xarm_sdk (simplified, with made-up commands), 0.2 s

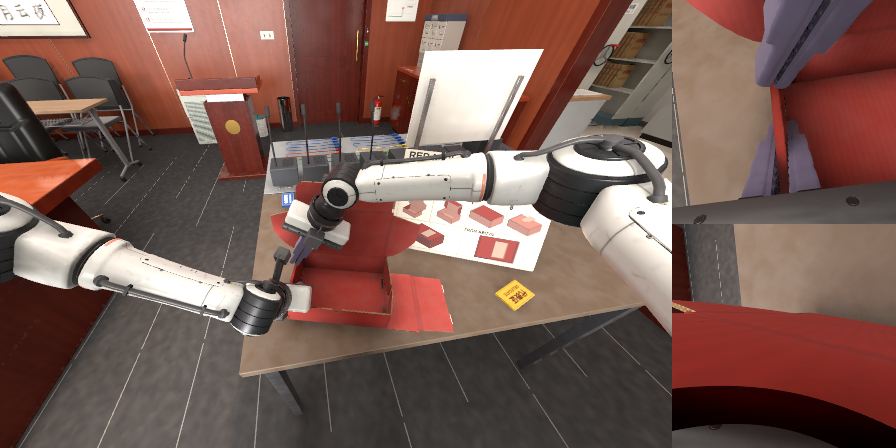R 514 67 110, 16 42 -90, -15 -89 -44, 2. L 489 76 22, 63 -11 -77, -17 -99 0, 9. Base. Head -4 42. Camera 153 -6 548, 74 -5 -67, -7 -100 0
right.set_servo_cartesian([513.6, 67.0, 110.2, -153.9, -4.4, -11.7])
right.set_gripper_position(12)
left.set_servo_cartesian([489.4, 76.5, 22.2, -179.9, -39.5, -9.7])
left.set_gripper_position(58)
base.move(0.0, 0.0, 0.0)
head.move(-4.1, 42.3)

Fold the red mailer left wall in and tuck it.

right.set_servo_cartesian([515.1, 66.4, 108.1, -154.0, -4.3, -11.7])
right.set_gripper_position(0)
left.set_servo_cartesian([489.0, 77.8, 18.5, -179.9, -39.9, -9.7])
left.set_gripper_position(43)
